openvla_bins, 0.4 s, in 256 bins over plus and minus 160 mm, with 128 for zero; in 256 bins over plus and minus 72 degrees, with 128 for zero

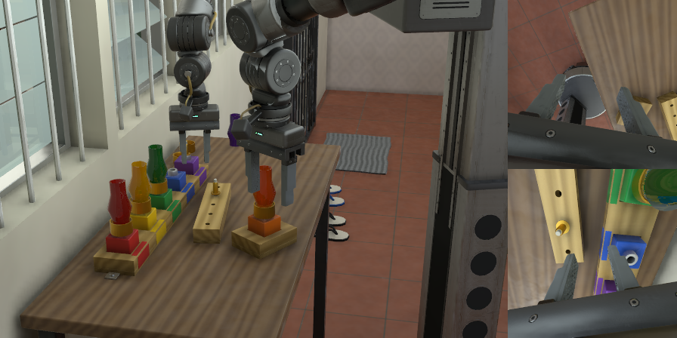R -135 -27 1673, 0 93 37, -99 4 -10, 40. L 27 37 1208, 1 93 37, -70 -25 67, 67. Base. Camera 1511, -1 -93 -37

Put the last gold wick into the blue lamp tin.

157 147 118 128 111 121 75 128 128 128 128 128 128 156 128 128 128
